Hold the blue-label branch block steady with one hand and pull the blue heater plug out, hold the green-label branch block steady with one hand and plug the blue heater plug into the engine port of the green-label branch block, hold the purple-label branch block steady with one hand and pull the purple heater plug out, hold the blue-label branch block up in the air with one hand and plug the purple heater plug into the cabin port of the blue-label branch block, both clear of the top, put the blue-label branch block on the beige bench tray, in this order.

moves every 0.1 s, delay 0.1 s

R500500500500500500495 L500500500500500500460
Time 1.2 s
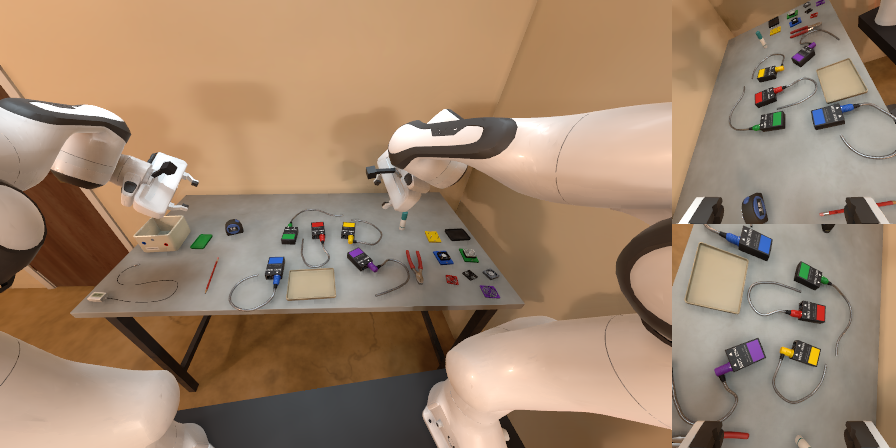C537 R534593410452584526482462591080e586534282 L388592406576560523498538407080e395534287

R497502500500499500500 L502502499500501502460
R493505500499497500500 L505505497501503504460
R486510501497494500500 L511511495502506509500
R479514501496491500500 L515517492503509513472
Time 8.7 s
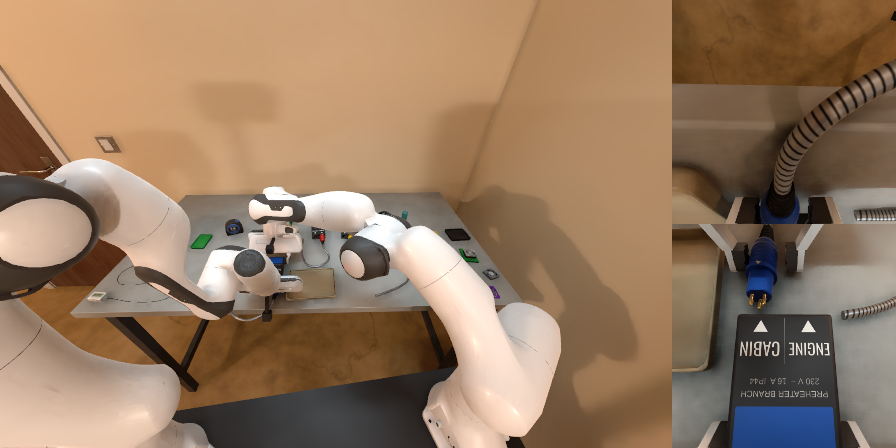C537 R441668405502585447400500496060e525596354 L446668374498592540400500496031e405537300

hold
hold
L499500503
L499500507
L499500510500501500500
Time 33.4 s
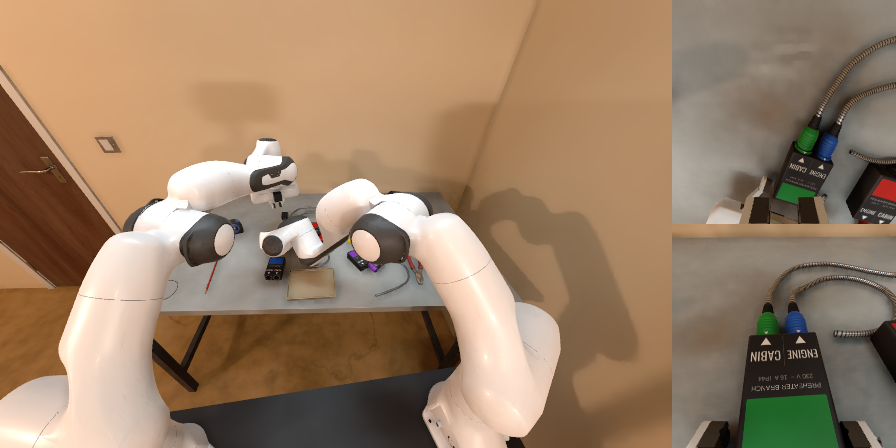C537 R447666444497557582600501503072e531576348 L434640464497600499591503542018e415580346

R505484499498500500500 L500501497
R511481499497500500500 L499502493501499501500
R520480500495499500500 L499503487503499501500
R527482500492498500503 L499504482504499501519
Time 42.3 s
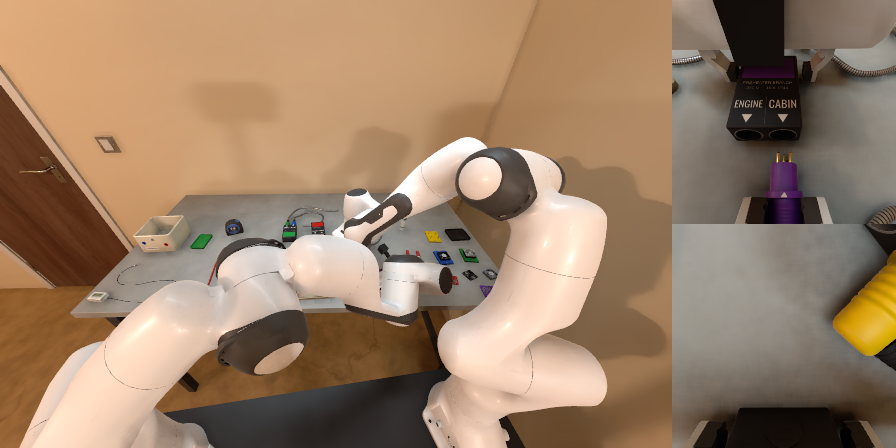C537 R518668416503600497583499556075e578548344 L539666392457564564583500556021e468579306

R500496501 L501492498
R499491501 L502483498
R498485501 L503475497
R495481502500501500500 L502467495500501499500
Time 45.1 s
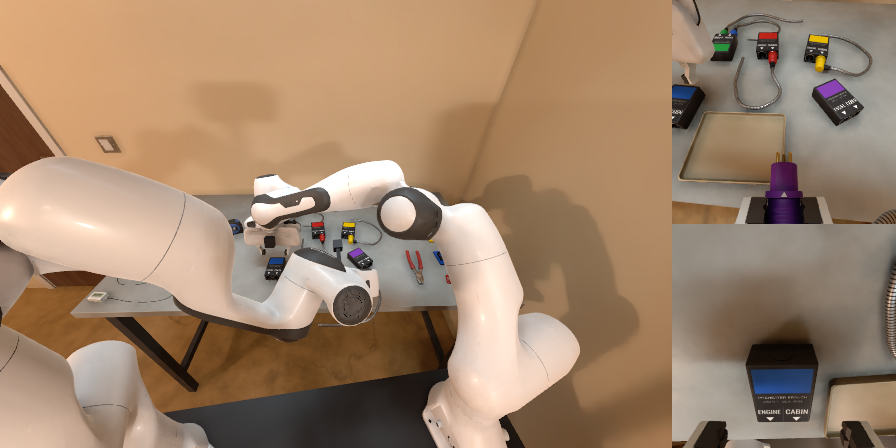C537 R442653403499597476600500497075e542573355 L500634362492565576599500511021e417534283

R500513500500499501500
R499522500
R499526501500499500500
R499525500
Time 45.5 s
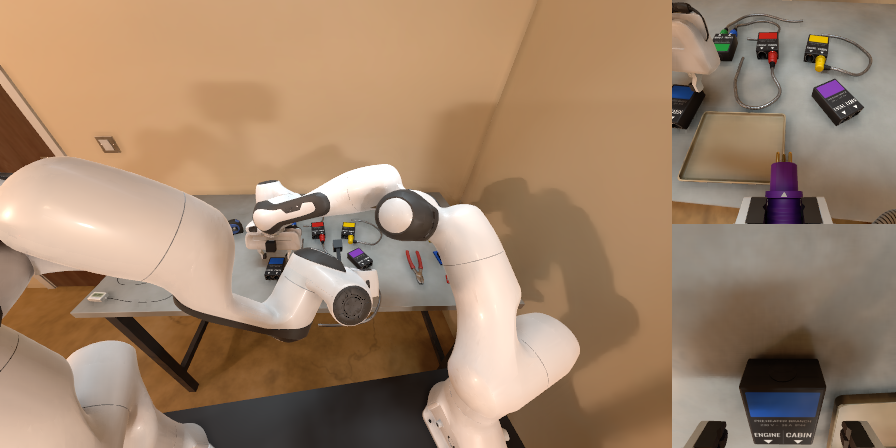C537 R442662404499597476600500498075e541576357 L500634362492565576599500511021e417534283

R500520500
R499513500
R499508500
R500503500
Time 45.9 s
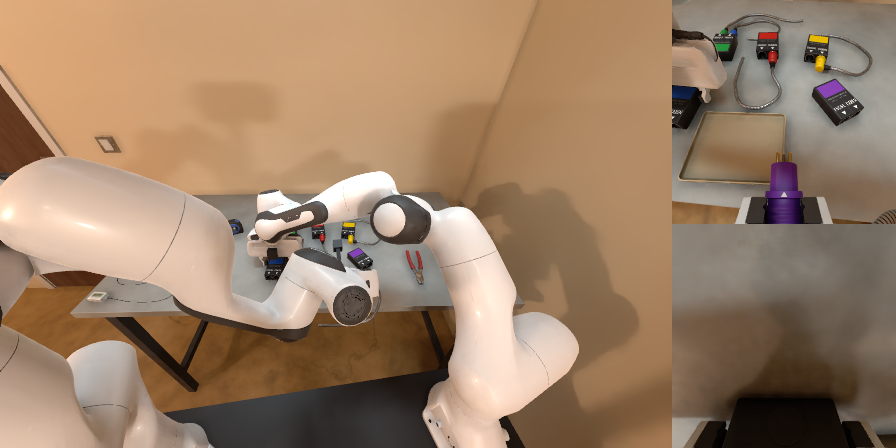C537 R442668403499597476600500499075e540579358 L500634362492565576599500511021e417534283

hold
hold
R501500501500500500460
R500500501500500500460
R500500500500500500460
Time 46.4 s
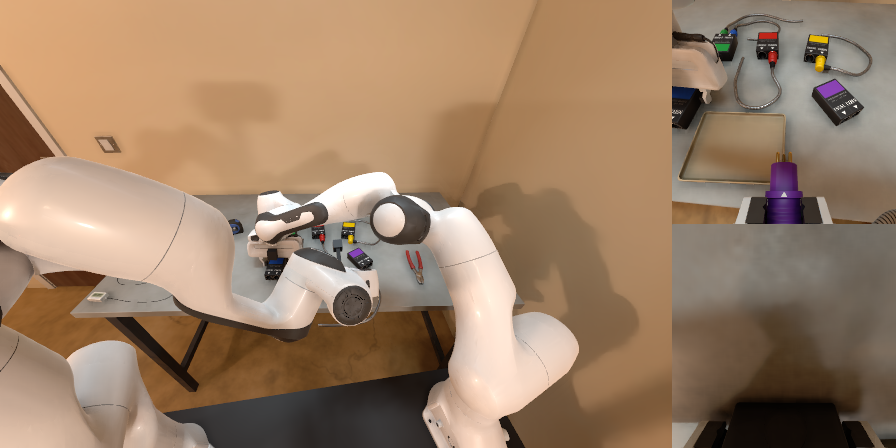C537 R442669404499597476600500499075e540580358 L500634362492565576599500511021e417534283

hold
R500500500500500500460
R500500500500500500490
R500500500500500500490
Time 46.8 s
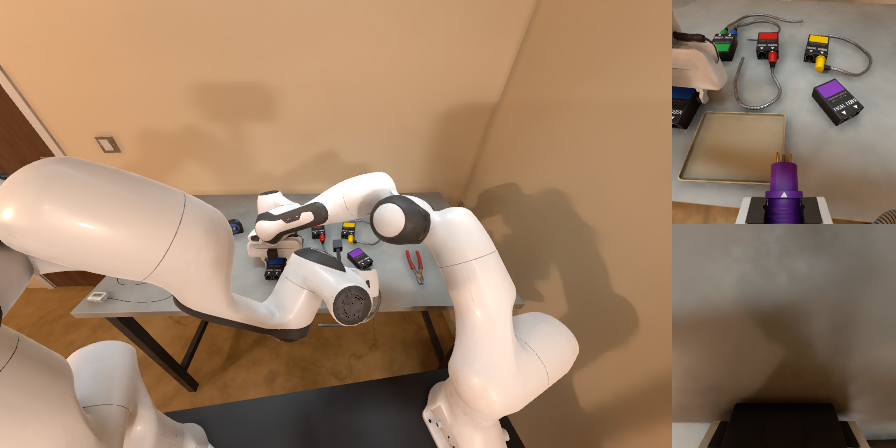C537 R442669404499597476600500499060e540579358 L500634362492565576599500511021e417534283

R500500500500500500490
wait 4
R500495500
R501490500
R503482500500501500500 L497500500500501499500
R507477499500502500500 L494500501500503499500
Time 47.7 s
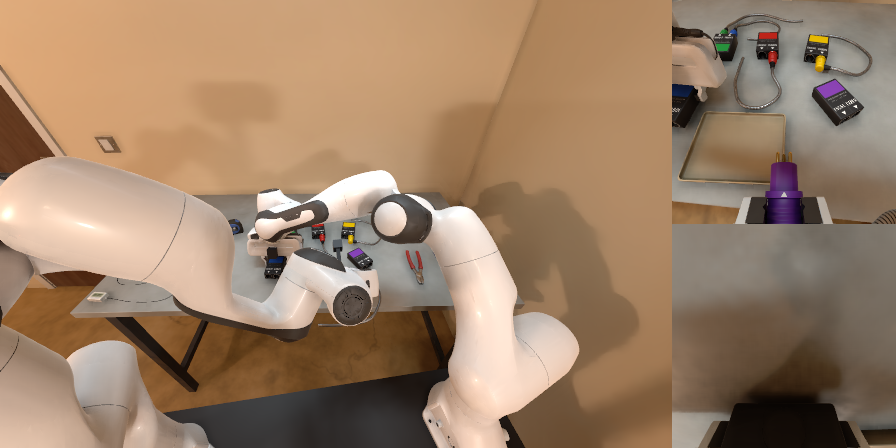C537 R442665403499597476600500498060e541577357 L500634362493565576600500510021e416534282

R513472499500504500500 L488499503500505500500
R519470498499506500500 L483499503500508500500
R527470498499508500500 L476500503499510500500
R534472496499509500500 L470500505499512500500
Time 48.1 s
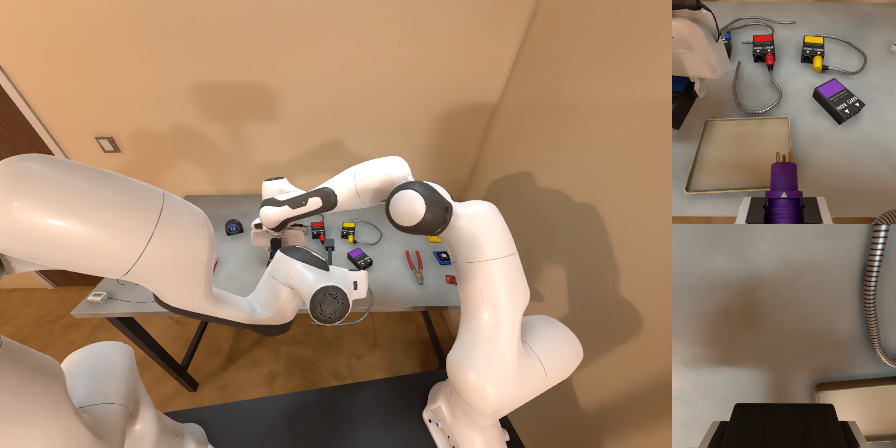C537 R451653403497597476599501489060e549565354 L492634363502564576600500498021e409533281

R539474496499511500500 L467500506499514500500e470498495
R541477496499512499500 L464500506499515500500
R539480497499511499500 L467500507499515500500
R535482497499509499500 L472500508499513500500
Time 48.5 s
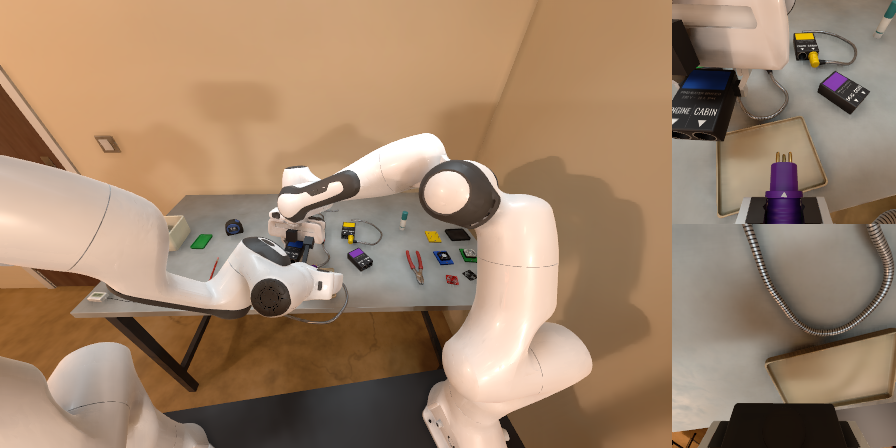C537 R468642401493597477596501472060e561551344 L478634366519565574597499475021e397533278

R528486498499507500500 L479501511499509500500
R521489498499506500500 L485501512500507500500
R513492499 L492501512500504501500
R507496500500502499500 L497501510500502501500
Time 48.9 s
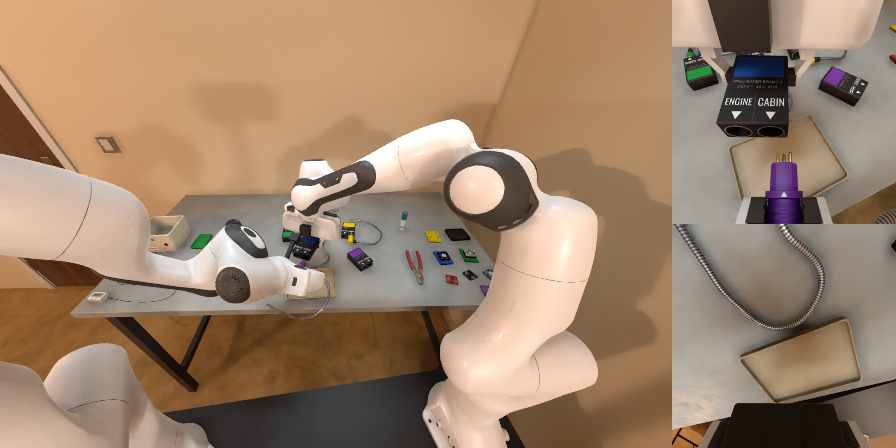C537 R477638400491597478593501464060e566545337 L470634370528565571593499464021e396533280

L501500508
L501499505
R500499500
L500500501
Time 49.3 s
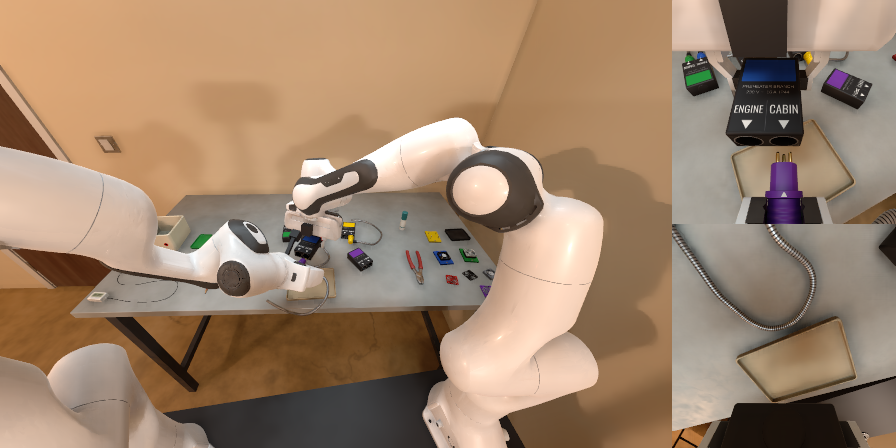C537 R478637400491597478593500463060e566544336 L471634373528565571593500463021e397533281

L500500500
hold
hold
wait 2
L502500505500501499500
